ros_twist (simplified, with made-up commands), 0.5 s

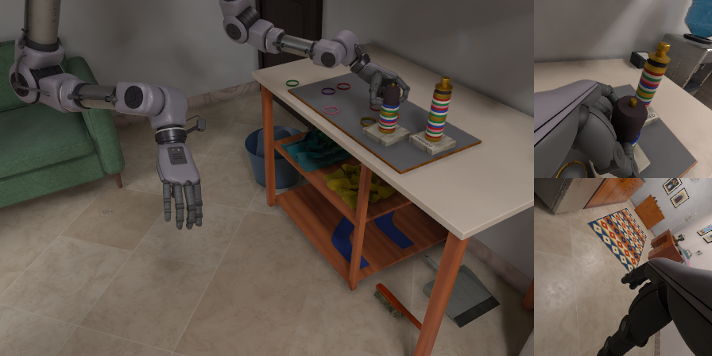R 299 -288 766, -8 -23 -97, 89 -46 3, 96, tips 15 -12 123, 26 105 124, 5 106 125, -16 106 122, -40 102 103. L 524 352 775, 48 -49 -73, -66 -75 7, 27, tips 15 -18 109, 23 -75 109, 5 -44 67, -12 -42 60, -27 -39 55. Base. Camera 855 -779 1363, -45 66 -59, 84 54 -4

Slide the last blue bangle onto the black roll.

right_twist: {linear: {x: 0.000, y: 0.000, z: 0.000}, angular: {x: 0.00, y: 0.00, z: 0.00}}
right_gripper: {position: 0.096}
right_thumb: {thumb_x: 0.000, thumb_y: 0.000, thumb_z: 0.000}
right_index: {index_x: 0.000, index_y: 0.000, index_z: 0.000}
right_middle: {middle_x: 0.000, middle_y: 0.000, middle_z: 0.000}
right_ring: {ring_x: 0.000, ring_y: 0.000, ring_z: 0.000}
right_little: {little_x: 0.000, little_y: 0.000, little_z: 0.000}
left_twist: {linear: {x: -0.072, y: 0.072, z: -0.010}, angular: {x: 0.13, y: 0.13, z: -0.02}}
left_gripper: {position: 0.029}
left_thumb: {thumb_x: -0.001, thumb_y: 0.013, thumb_z: 0.003}
left_index: {index_x: 0.000, index_y: -0.011, index_z: 0.003}
left_middle: {middle_x: 0.000, middle_y: 0.000, middle_z: 0.000}
left_ring: {ring_x: 0.000, ring_y: 0.001, ring_z: 0.002}
left_little: {little_x: 0.000, little_y: 0.000, little_z: 0.002}
cmd_vel: {linear: {x: 0.000, y: 0.000}, angular: {z: 0.000}}
